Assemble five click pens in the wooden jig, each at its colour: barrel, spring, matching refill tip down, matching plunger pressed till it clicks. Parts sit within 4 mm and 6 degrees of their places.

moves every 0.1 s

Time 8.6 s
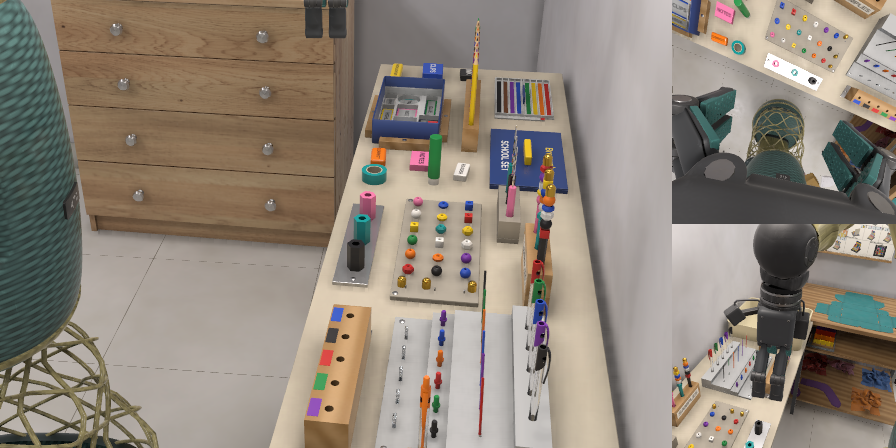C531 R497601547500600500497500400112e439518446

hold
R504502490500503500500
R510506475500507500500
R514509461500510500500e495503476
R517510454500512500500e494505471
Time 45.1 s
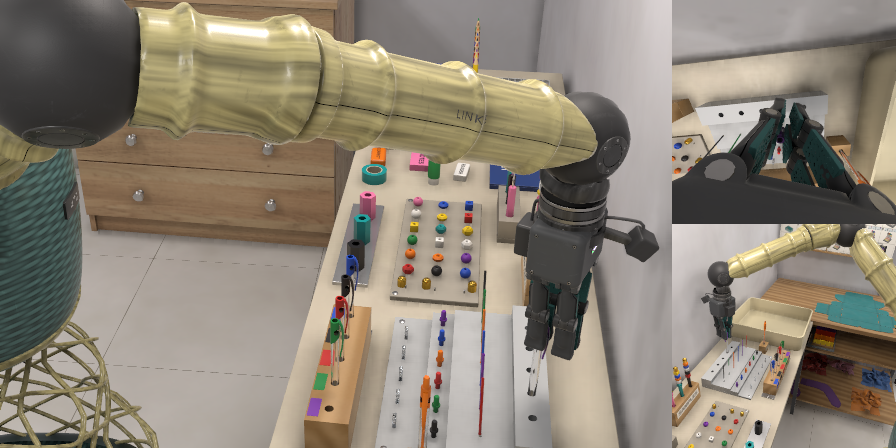C531 R557653445500600500448500414009e454556397

R500500500
hold
R500490500
R500472501e493492500
R499456501e490487502
R499447501e488484504
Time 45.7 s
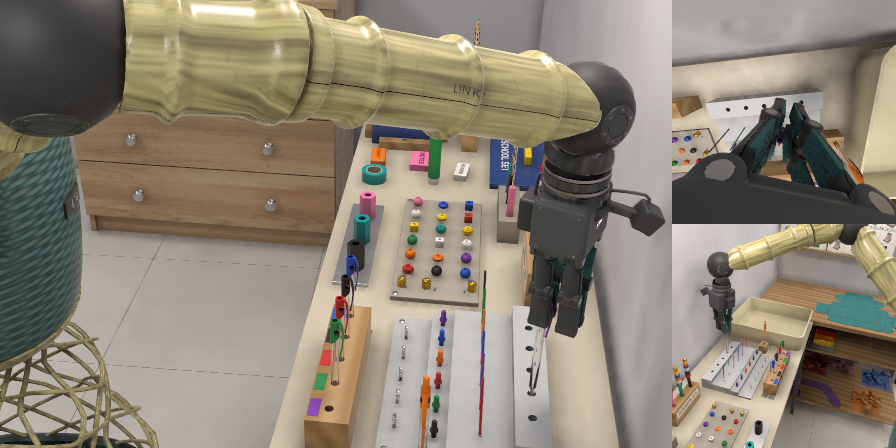C531 R557646445500600500448500414009e452553397

R493449500500498500500e485485501
R482454498499495500500e478485494
R467465495499492500500e470488485
R454479494500491501500e463493476
R447493493500491501500e460499470
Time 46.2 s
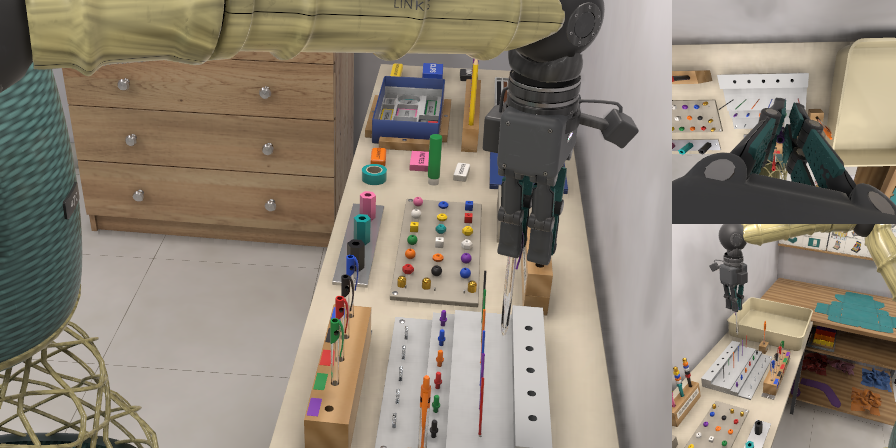C531 R544622443501600500458500409009e437546391

R445500493500491501500e459503469
R445504493500490501500e459507469
R445507494500490501500e460511469
R446512493500491501500e463515470
R448518493500491502500e466520471
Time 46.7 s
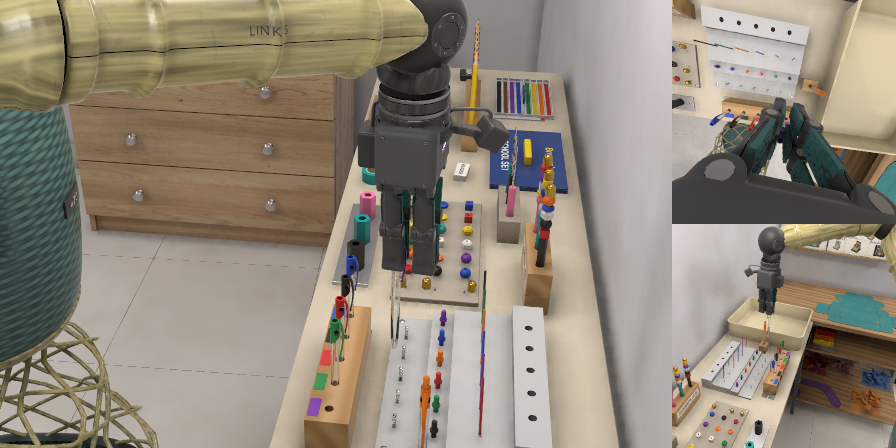C531 R515624439501600500474500403009e415551374

R457526495500491502500e474522474
R471534497500492501500e486521480
R484534499500495501500e496516488
R494528500e502511494
R499516500
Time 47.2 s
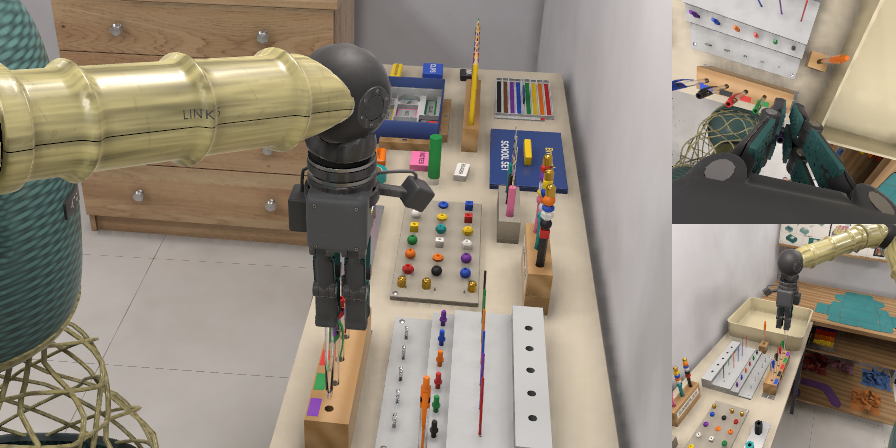C531 R501640437500600500485500401009e408560365

R500506501
R499501501
hold
hold
R500504500
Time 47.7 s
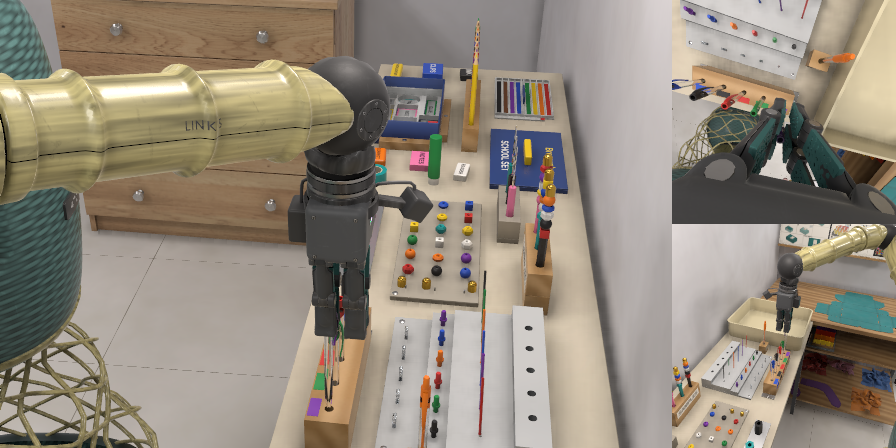C531 R501641437500600500485500401009e409561364

R500509501
R501511501
R501511500
R500507500
hold
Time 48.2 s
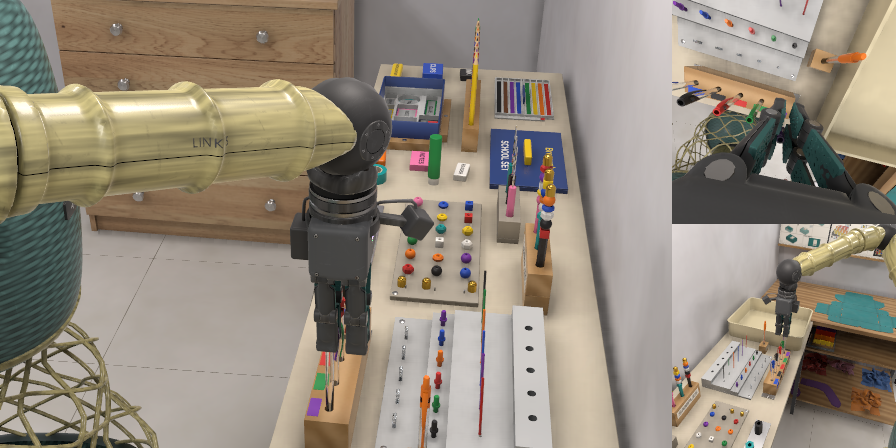C531 R501646437500600500485500401009e410561364

hold
hold
hold
R499504500500507500500
R499509499500514500500e501500500
R499511498500517500500e501500500
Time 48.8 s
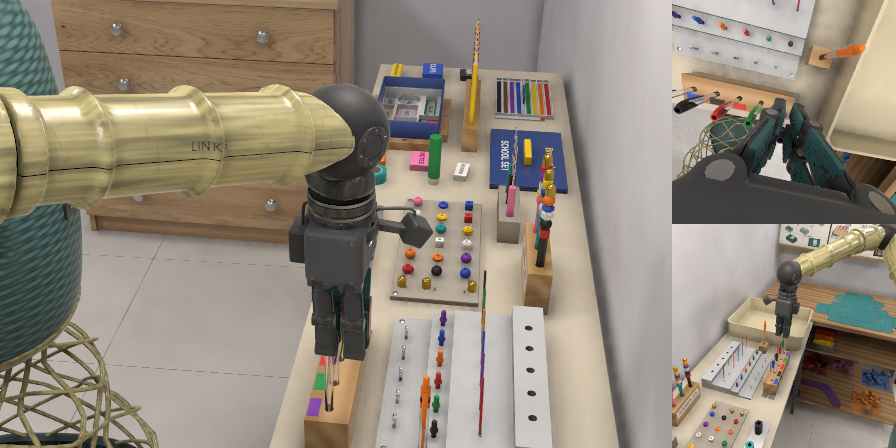C531 R501648437500600500478500402009e410561364

R500512498500517500500e502499501
R499510498500517500500
R499507498500516500500
R499504499500510499500
R500502500500504500513
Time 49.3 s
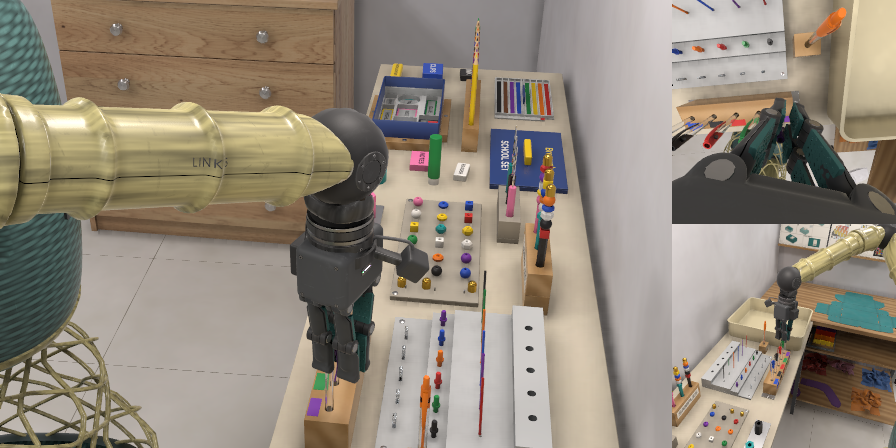C531 R501653436500600500450500413009e410560365

hold
hold
hold
hold
hold
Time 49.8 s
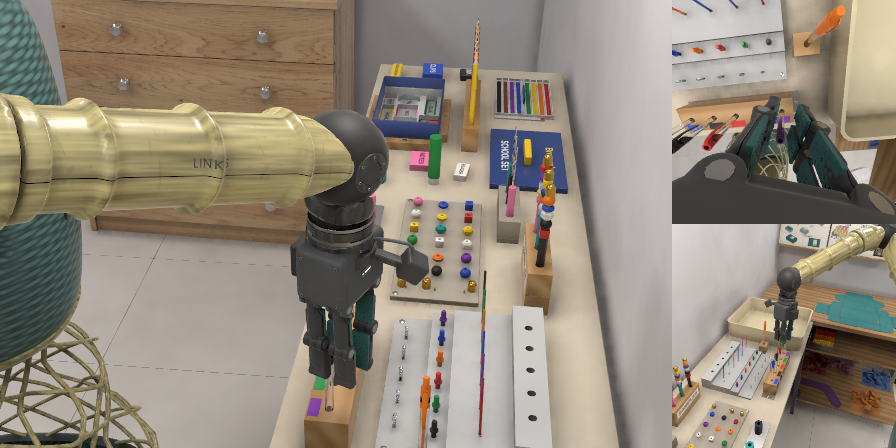C531 R501653436500600500449500414022e410560365

hold
hold
R500482500500500500496e494497500
R500467501499501499500e490492502
R501469502497508498500
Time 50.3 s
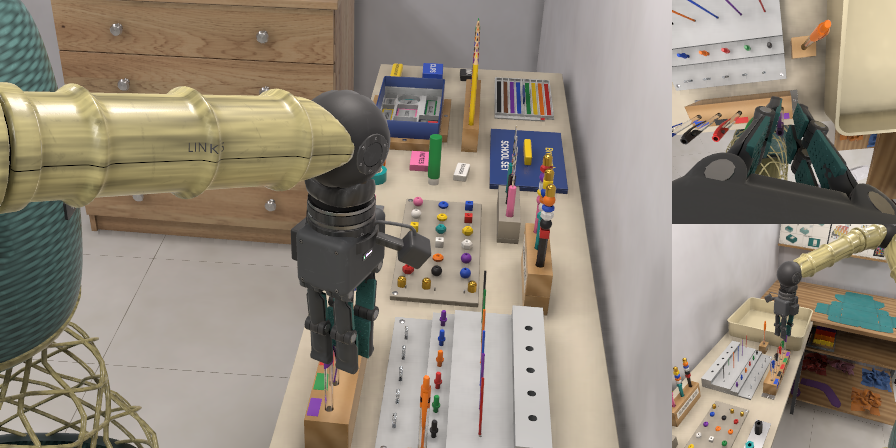C531 R501646436500600500448500415018e408558366

R505482503495514498500
R510491503493517498500
R513495504493518497500e512475524
R513498505494518497500e515478524
R513501505494518497500e516479525
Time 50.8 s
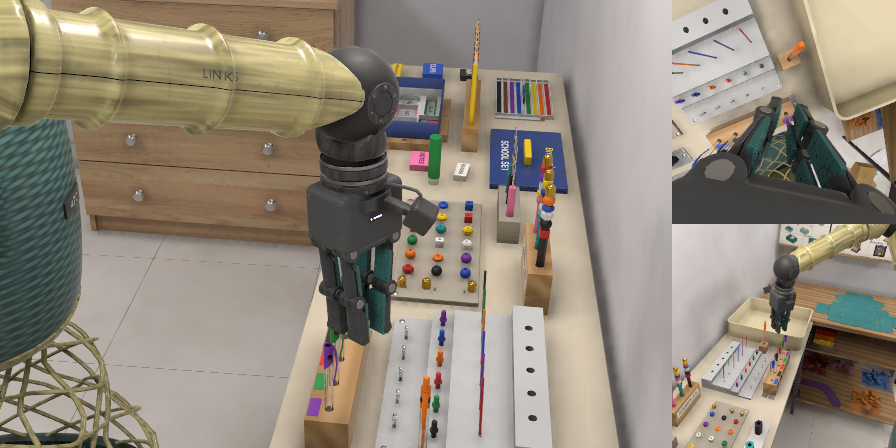C531 R506641437503599488425495434018e412546377

R513504504493518497500e517479527
R512506504493517497500
R511508504494517496500
R510509503494518496500
R508511502494518497500e520487527
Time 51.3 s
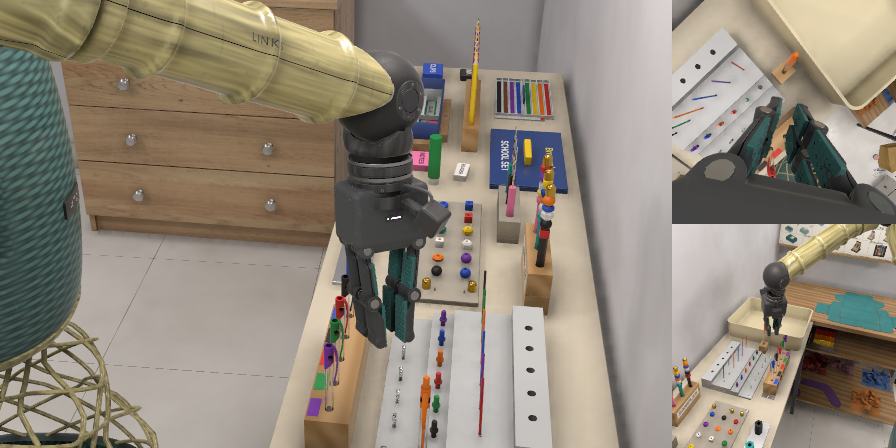C531 R512645439503597475407494464018e422535393

R506513502494517497500e520490526
R504514502493517497500e519490527
R503513501493518497500e519491528
R502513501494518497500e519492527
R501515501494517497500e519494526
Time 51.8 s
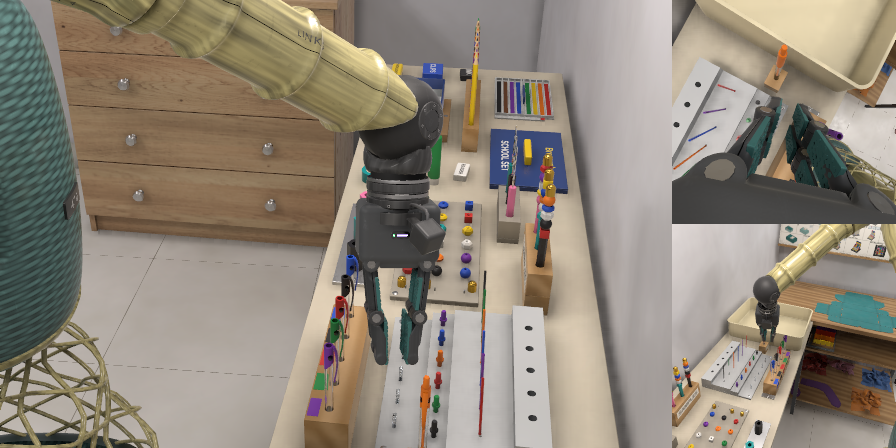C531 R515652440498593463400496497018e433530407

R500521500495514497500e521498523
R500528500496511498500e523503519
R500536500498507499500e525510513
R500540500e525514507
R500534500e521513504
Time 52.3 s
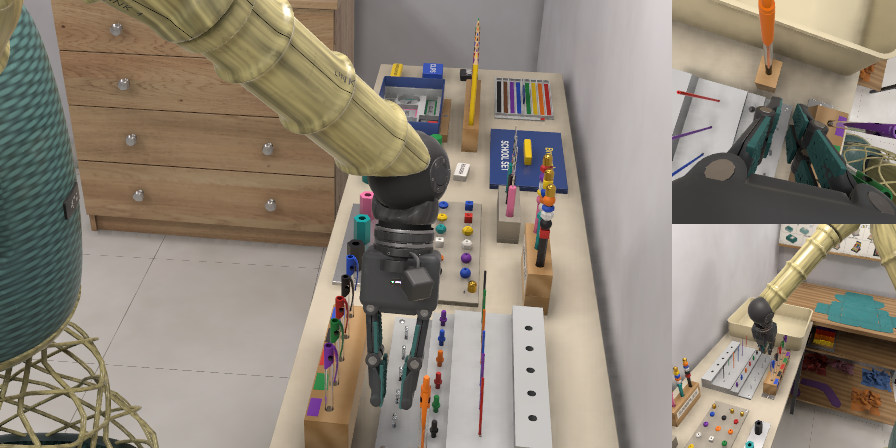C531 R515669440493591458401500515018e445533416

R500523501e514509503
R500511501e507505501
Re501502499
hold
hold
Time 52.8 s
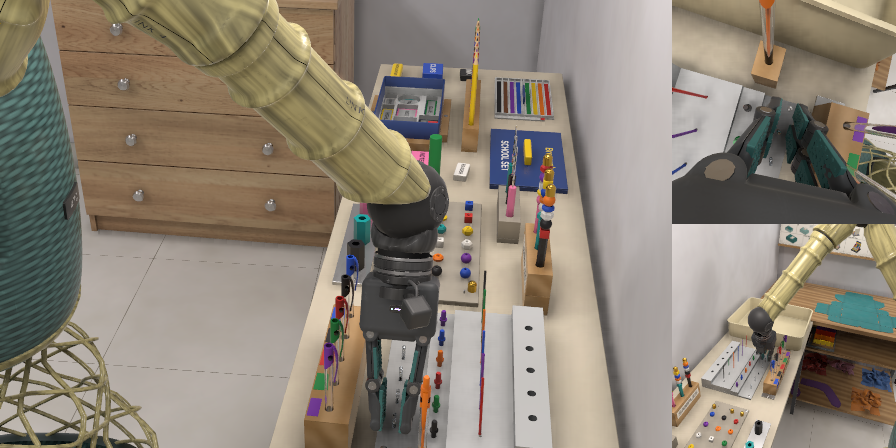C531 R515675440493591458401500515018e449536417

hold
R501499500500500500482
hold
hold
R500500501
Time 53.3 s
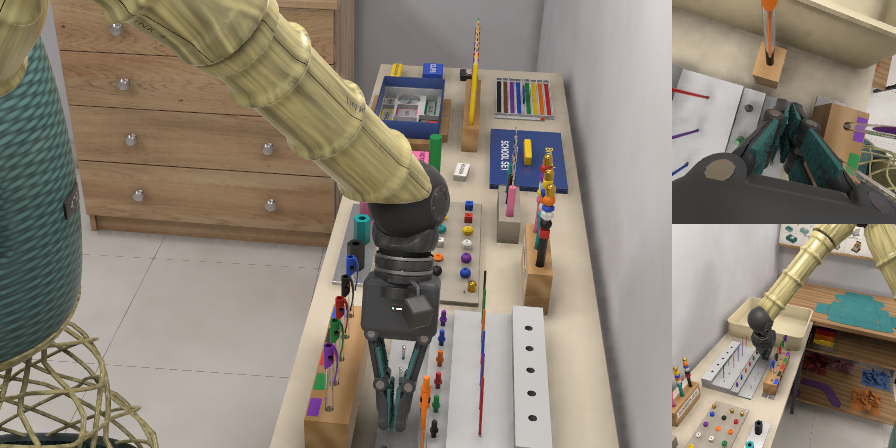C531 R515675440493591459401500515003e449536417

R500497501
R500484501e490493498
R500467500e480487495
R498455500e473483494
R497451500499500500500e470483495
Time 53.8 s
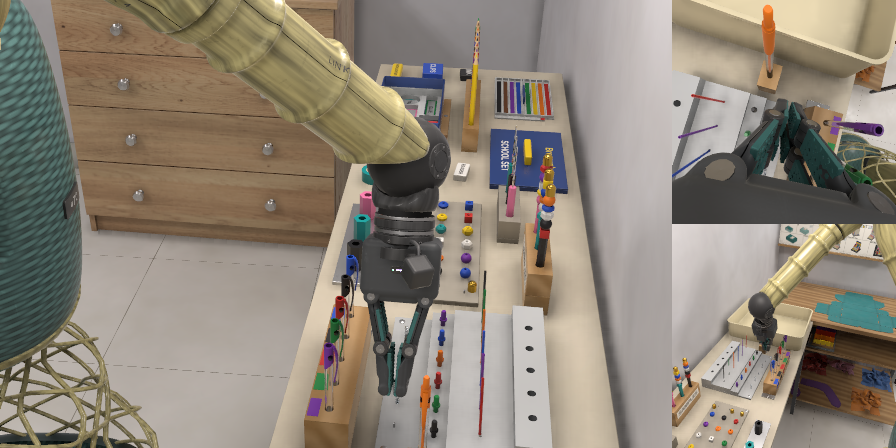C531 R515660440494591459401500515003e442531415

R495450499e468483495
R490451498e466483494
R481455495e462484492
R473462493e459486489
R468477492e463490488
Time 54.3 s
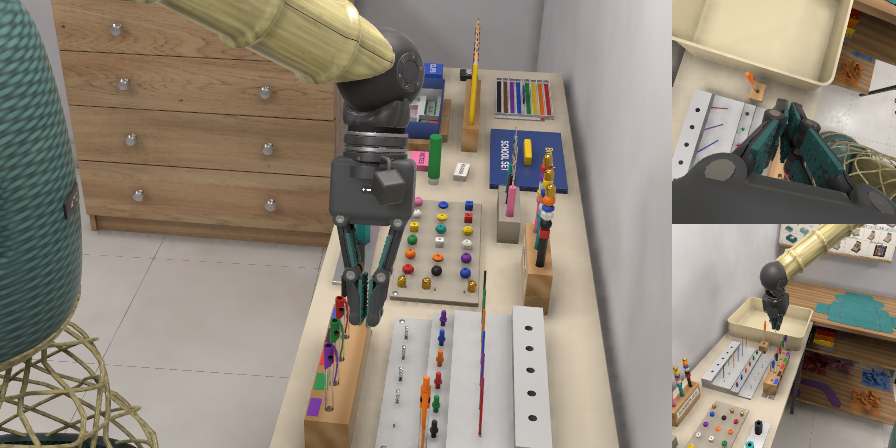C531 R506636437495591458401501514003e422522411

R467493492e471495488
R477506494
R489512497
R497509500
R499503501
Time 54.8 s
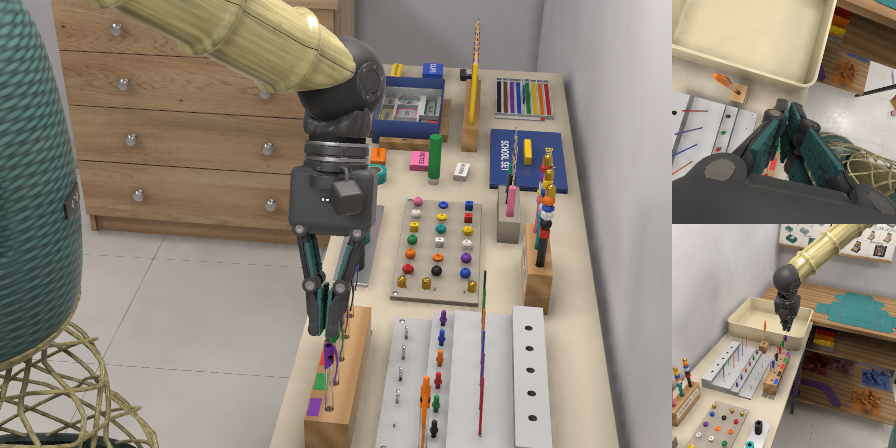C531 R497639435494590458401500515003e414521407

hold
hold
R501503501
R501506501
R500507501
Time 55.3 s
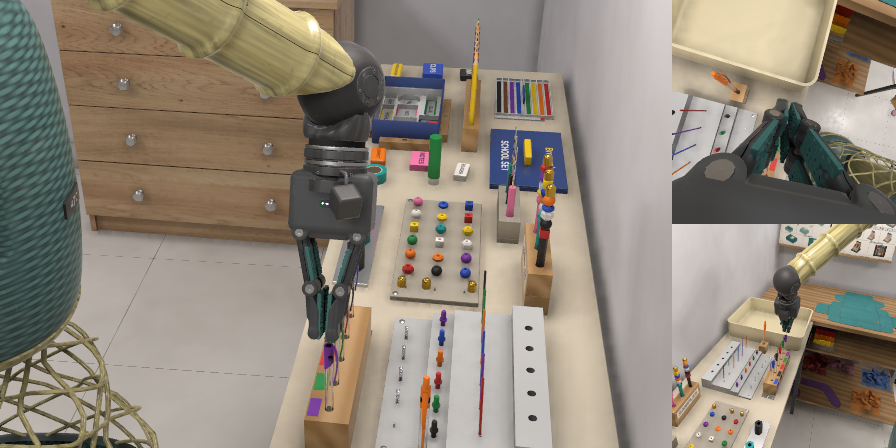C531 R497641435494591458401500515003e415521408

R500507501
R500507500e504503497
R500507500
hold
hold
